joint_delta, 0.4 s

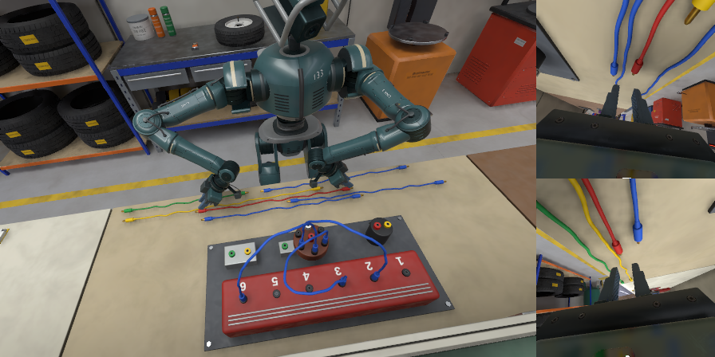R joints 86 69 -122 128 -132 102 -22, 303 -419 72, 1 -67 -75, 100 0 1, 23. L joints 89 13 -121 115 -96 103 16, 304 164 71, 2 67 -74, -100 -1 -3, 23. Torso joints 412. Base. Camera 870 -172 832, -65 2 -76, 13 99 -8

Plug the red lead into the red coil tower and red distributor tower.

R489500480499471517502500 L497464475496522502518500
